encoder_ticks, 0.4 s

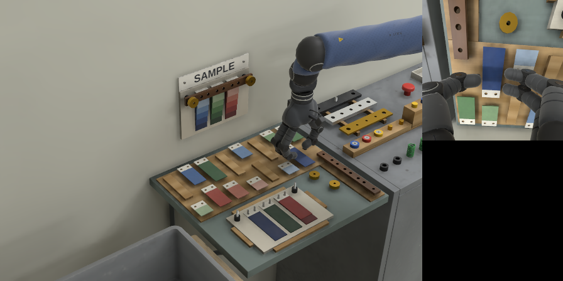R joints 136 37 -127 106 -74 32 68, 734 -254 30, 0 0 -100, 11 99 0, 38, tips 0 -31 159, 15 29 160, -15 29 160. Torso joints 430. Base. Camera -318 1038 1225, 61 -55 -57, -67 -74 0
3594,2464,605,3256,1204,2412,2827,38,0,-31,159,15,29,160,-15,29,160,430,0,0,2048

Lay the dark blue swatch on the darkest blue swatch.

3582,2469,607,3264,1210,2399,2840,38,0,-31,159,15,29,160,-15,29,160,430,0,0,2048
